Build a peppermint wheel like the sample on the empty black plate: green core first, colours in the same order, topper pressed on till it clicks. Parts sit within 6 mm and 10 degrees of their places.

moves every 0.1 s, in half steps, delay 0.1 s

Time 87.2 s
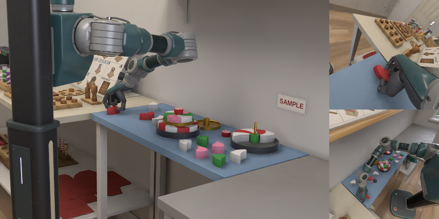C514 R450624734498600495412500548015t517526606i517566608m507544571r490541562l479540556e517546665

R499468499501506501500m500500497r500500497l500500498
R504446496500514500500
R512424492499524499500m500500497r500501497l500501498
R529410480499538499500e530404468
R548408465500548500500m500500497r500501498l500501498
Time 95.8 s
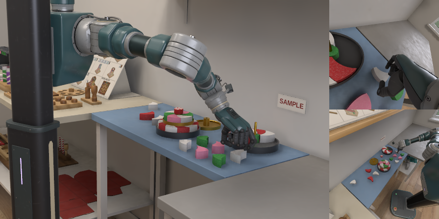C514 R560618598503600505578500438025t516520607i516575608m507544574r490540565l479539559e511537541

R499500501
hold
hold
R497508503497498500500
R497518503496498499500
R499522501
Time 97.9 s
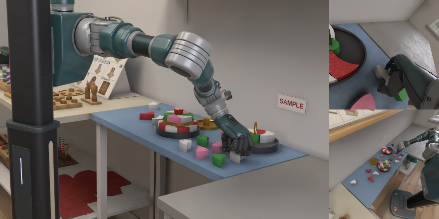C514 R560623599504600503579499438014t517526607i517566608m507544569r491540561l479539555e514536544

R505444515500474500500
R518444533500462500500m500500497r499501498l500501498e481498482
R529454551500454500500e496504496
R537472566501450501500
R540488572501450501500m500501498r500501498l500501499
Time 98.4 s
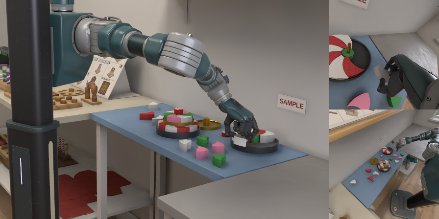C514 R563610605502600504592499460014t517526607i518566608m507544565r490540558l479540553e510536540

R535500565503458500500
R529502554501470499500
R517506537501484499500r500502499l500501499
R508508521
R502506507
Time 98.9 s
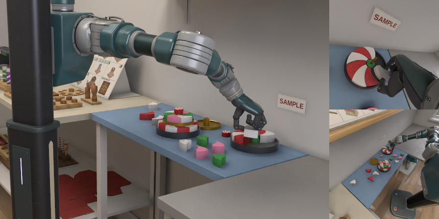C514 R572610620500600505600500492015t517526607i518566608m507545563r490542556l478541551e517535547

R499502501
hold
R497500500
hold
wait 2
R496504499499500499500
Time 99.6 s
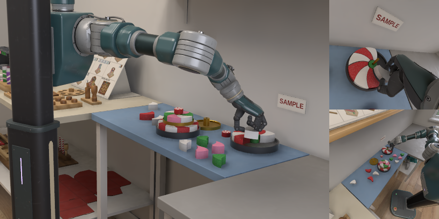C514 R573611621500600505600500492015t517526607i518566608m507545563r490543556l478542551e518535548

R496508499497500497500
R496512499
R499514499500502497500
R497518500501506499500
R493518502500508500500
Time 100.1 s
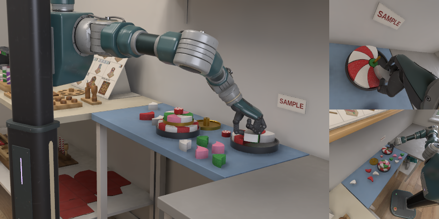C514 R573614621502600504600498491015t517526607i518566608m507545563r490543556l478542551e519535548

R494514503500508500500
R496508502500506500500t500505498i501493497
Rt500502499i500497499
R497502500t500499500i500501500
Rt500498500i500501500
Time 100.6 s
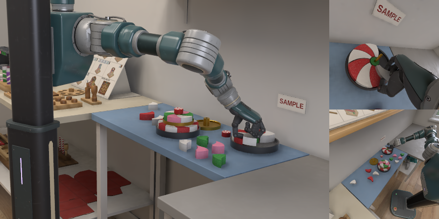C514 R572617621502600504599499486014t517526607i517566608m507545563r490543556l478542551e521535551

Rt500497501i500502500
Rt500496501i500502500
Rt500494501i500504499
Ri500503500
Rt500495501
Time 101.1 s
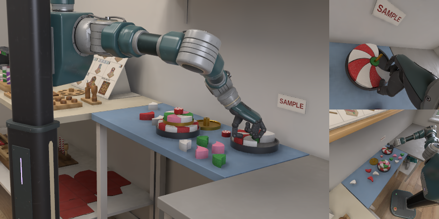C514 R572617621502600504599499486020t517523606i518570608m507545563r490543556l478542551e521535551

Rt499496501
hold
hold
hold
Rt500498502
hold
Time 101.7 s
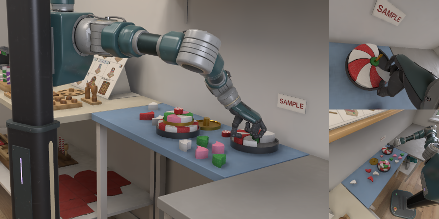C514 R572617621502600504599499486024t516520606i517571608m507545563r490543556l478542551e521535551

hold
R496488502
R493472505t500495501i499503499m500499503r500499502l500499501
R484454521499502499500t500498499m500499506r500497503l501497503
R472444542t500501499m500500506r500498506l500499504
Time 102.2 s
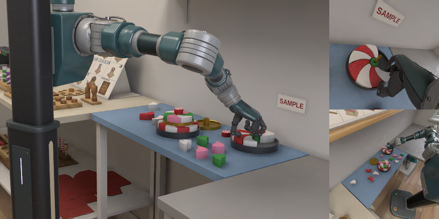C514 R572614621502600504599499486026t516518608i517572608m507544563r490543556l478542551e520535550

R455452570500504500500t500503499m500500506r500499504l500499503
R443466589500504500500m500500505l500501504
R437482599500506500500m500500504r500500502l501499504
R437490602500506500500l501499504
R434498602500506503500r500500502
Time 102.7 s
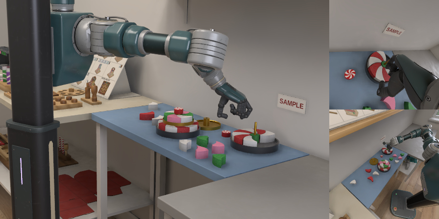C514 R560604640503600504598498482025t516519607i517574608m507544573r490540562l478540557e529534562

R434500602500506503500r500500502e549494621
R435500601500506500500r500500502e540492626
R435496601500506500500r500500502e529492632
R434498599501506501500e516496631
R434498602501506501500e504498631
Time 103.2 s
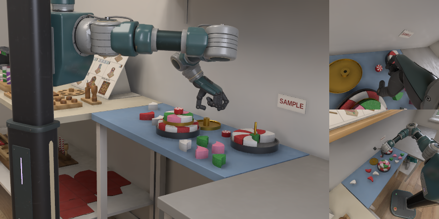C514 R544604667502600504597499476025t516520607i517574608m507544574r490540565l479539559e541533595

R434500599500506500500e494500628
R434500599500506500500
R434500599501506501500
R435506601501506501500
R436518599501506501500e457518612
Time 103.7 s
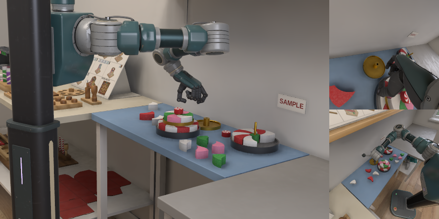C514 R527604694502600504596500471025t516520607i517574608m507544574r490540566l479539559e538534629

R438530592e451522604
R452542570501504499500e458528575
R469550542e468528550
R485542519e481522526
R493530507501500501500
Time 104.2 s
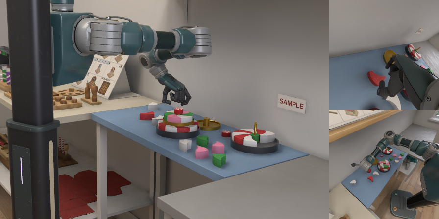C514 R514613714502600504594500467025t516519607i517574608m507544574r490540566l479539559e527540653

R497516500
R499506499
hold
R497500500
hold
hold
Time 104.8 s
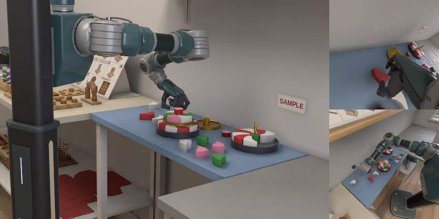C514 R514618715501600505594500467025t516519607i517574608m507544574r490540566l479539559e526542654

hold
R496508499500502497500
R491520498
R491524498
R494520500t500502500i500497500
R497514500t500504500i500495500
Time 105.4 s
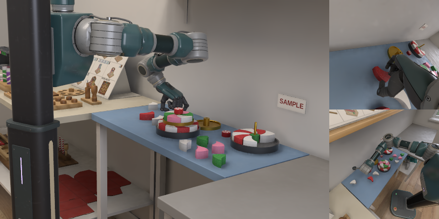C514 R513621715502600505594499466025t516519607i517574608m507544574r490540566l479539559e525545655

R499510499
R499504499i501495500
Rt501503500i501495500
Ri501495500
Rt500503500i500495500
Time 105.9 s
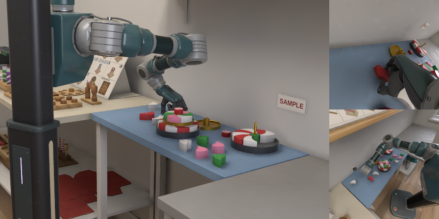C514 R513624715502600505594499466017t517524607i517567608m507544574r490540566l479539559e525546655

Rt500500499i500499499
Rt500503498i501496498m500500499r500500498l500501499
Rt500506497i501494496m500500497r500500497l501500497
Rt500507498i501493497l501500497
Rt500507498i501491497m500500497r500500497l501500497
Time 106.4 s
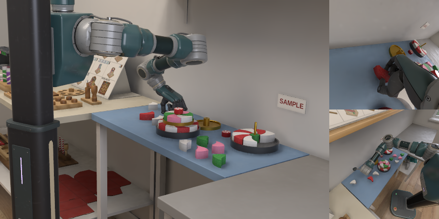C514 R513624715502600505594499466015t517525606i518566608m507544572r490540564l479539558e525546655

Rm500500497r500500497
R497500497t500507497m500500497l500500498
Rm500500497r500500497l500500498
hold
Ri502491496m500500497r500501497l500501498
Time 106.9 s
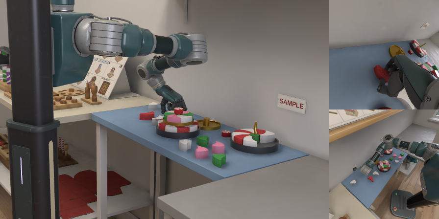C514 R513624715503600505594499466015t517526607i517566608m507544567r491540559l479539554e525546655

hold
Rm500500497l500501498
R499492499m500501498r499501499
R499478499
R499454499500498500500
R499432499500494500500r500501499l500501499
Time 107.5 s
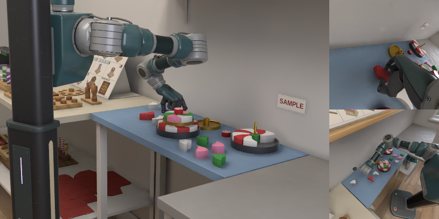C514 R513622715502600505594499466015t518526607i518566608m507545563r490542557l479541551e525545655

R502412491501488499500e519448479
R512398478501484499500
R528414455500482500500
R549454428499480501500
R563486411499478501500e549480382
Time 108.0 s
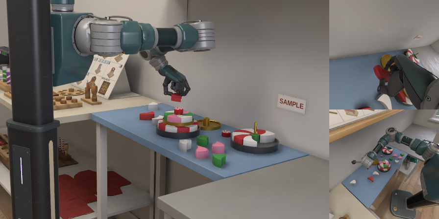C514 R516601710502600506597499476015t518526607i518566608m507545563r490542556l478542551e532533646

R566496404499478499500e541486372
R565498402499478499500e532492361
R564500404500476500500e519502355
R564498404500476500500e507504347
R565498402500474500500e490510345
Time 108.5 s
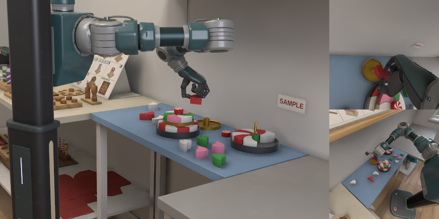C514 R533599686500600505600500497015t518526607i518566608m507545563r490542556l478542551e541530611

R565498402500474500500e476512340
R566500404500474500500
R566498404500476500500
R566498404500476500500
R566498404500476500500e429522379
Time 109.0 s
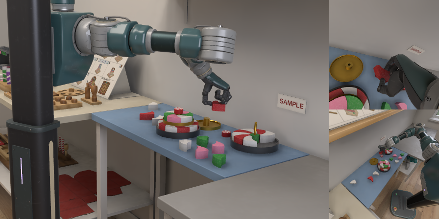C514 R551599660498600505598501520015t518526607i518566608m507545563r490542556l478542551e534534572

R566498404500476500500
R566498404501476499500
R566498404501478499500
R566502404500480500500e445506444
R564508407499482499500e459504462
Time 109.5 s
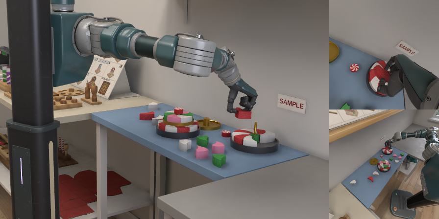C514 R569599635497600505591501540015t518526607i518566608m507545563r490542556l478542551e517537546

R550524424499484499500e473500476
R531546455500488500500e493496493
R513552480500492500500e503500503
R504540496e509500508
R499526499499498499500e507502507
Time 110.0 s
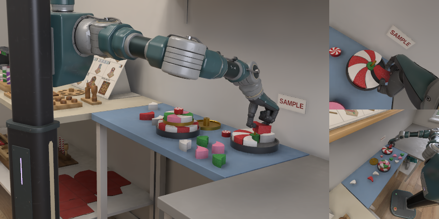C514 R580607618496600505586501552015t518526607i518566608m507545563r490542556l478542551e511538541

R497512500
hold
hold
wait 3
R497500503
hold
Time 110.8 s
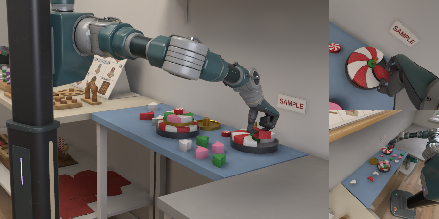C514 R580611618496600504585501552015t518526607i518566608m507545563r490542556l478542551e512538542

R497498503
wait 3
R497504500501496496500
R499510501501494493500
R497514500
R497516500
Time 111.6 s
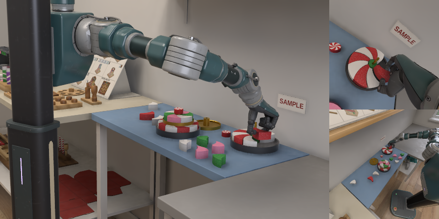C514 R581612619499600505584499554015t518526607i518566608m507545563r490542556l478542551e512538542

R496518499501506499500
R493520499500512500500
R493514502500512500500
R494506503t499505498i501492497r500501500
R497502500t500502499i500497499r500501500
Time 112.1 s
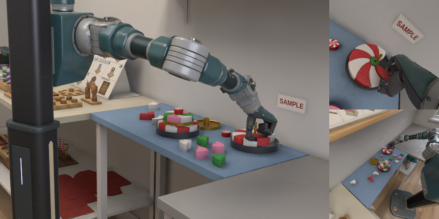C514 R580617618499600505587498549015t518526607i518566608m507545563r490542556l478542551e512539542

R496502499500502500500t500499500i500501500r500499500
Rt500498500i500501500r500499500
Rt500497500i500502499
Rt500496501i500502500
Rt500495501i500504500
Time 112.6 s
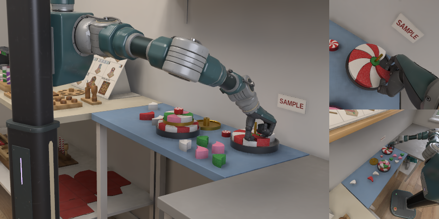C514 R580617618499600505588498548017t517525606i518568608m507545563r490542556l478542551e512539542

Rt500495501i500503500
Rt500495501
hold
hold
hold
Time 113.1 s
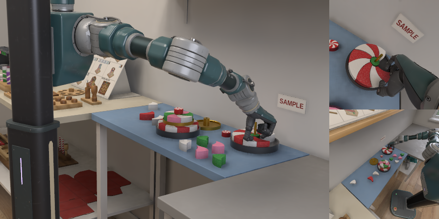C514 R580617618499600505588498548023t517520606i518571608m507545563r490542556l478542551e512539542

hold
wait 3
R497486500500498500500
R494468503500494500500t499497501i499503500m500499503r500499502l500499501
R482448516501484499500t499499500m500499507r500499506l500499503
R465438533501474499500t499501499m500498507l501498506e488494489
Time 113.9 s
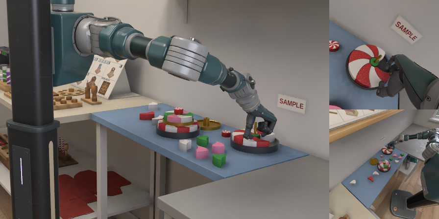C514 R579614618499600505587499550026t517518607i518572608m507545564r490542556l478541551e512538542

R443442554500464500500t500502499m500500506l500500504e496498496
R423456573500454500500m500500504r500500502l500500502e507498507
R412476585499446501500m500500503r500500502l500500502e519494515
R408490586499444501500e528492523
R409496588500440500500r500500502e535494532
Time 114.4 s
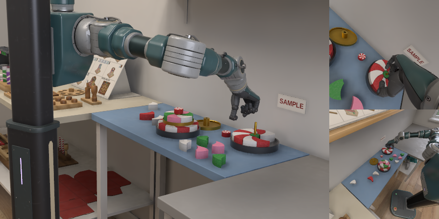C514 R564602633498600504564498576025t516519606i517574608m507543573r490541563l478540556e512537542

R408498586500436500500r500500502l500500502e543494542
R408498586499436501500e549496553
R409500585499436501500r500499501e552498561
R409500585500434500500l501499501
R409500585500434500500
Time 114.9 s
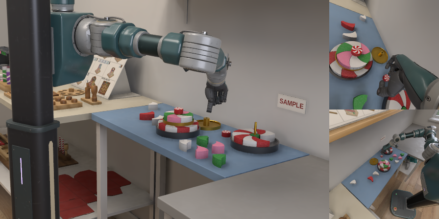C514 R541601656496600501513499599024t516520606i517574608m507543574r490541565l478540559e523536554

R408500586499436501500
R408500586499438501500
R406502585500440500500
R407506583500442500500e538494624
R410522580500446500500e527500633
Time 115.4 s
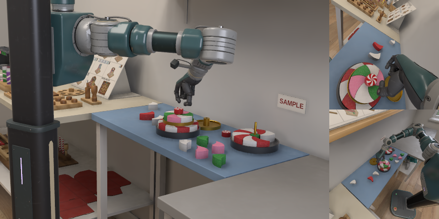C514 R517602678496600497456500590024t516520606i517574608m507543574r490540566l479539560e538534581

R416540575500452500500e516506631
R437554554500462500500
R462558533501474501500
R482548514501486501500
R492532503500494500500
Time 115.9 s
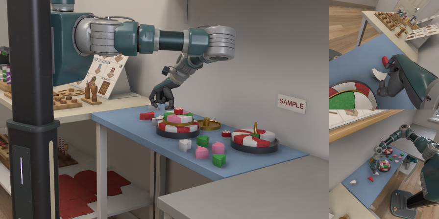C514 R499613695497600495425501566024t516520606i517574608m507543574r490540566l479539560e541536610

R496516499501498499500
R497508500
hold
hold
hold
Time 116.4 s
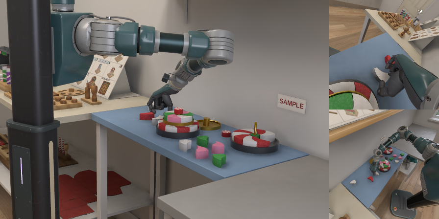C514 R499618696497600496423500564024t516520606i517574608m507543574r490540566l479539560e541539613

R500512500
R501524501500498500500
R500526503
R499520501t500502500i500497500
R499514499t500504500i500495500
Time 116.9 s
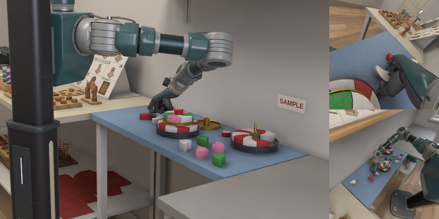C514 R499622696497600496422500563024t516520606i517574608m507543574r490540566l479539560e541541614

R497508497i500495500
R496504499i500495500
Rt501503500i501495500
Ri501494500
Rt501503500i501494500
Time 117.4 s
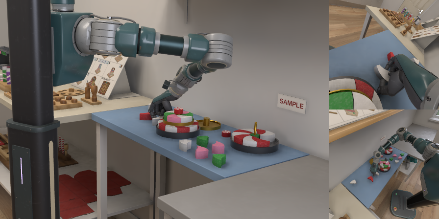C514 R499624696497600496422500563015t517524606i517566608m507543574r490540566l479539560e541542614

Rt499500500i500498499
R499500499t500504498i501496497m500500498r500501498l500501498
Rt500507497i501493496m500500497r500500497l501500497
Rm500500497l501500497
Ri501492496m500500497r500500497l501500497
Rm500500497r500500497
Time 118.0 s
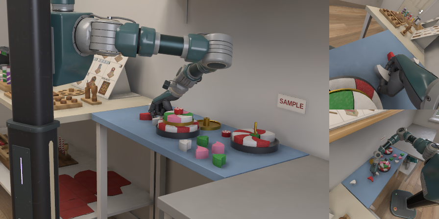C514 R499624696497600496422500563014t517526607i517566608m507543571r491540563l479539557e541542614

Rm500500497r500500497l500500498
Rm500500497r500500497l500500498
hold
Rm500500497r499501498l500501498
hold
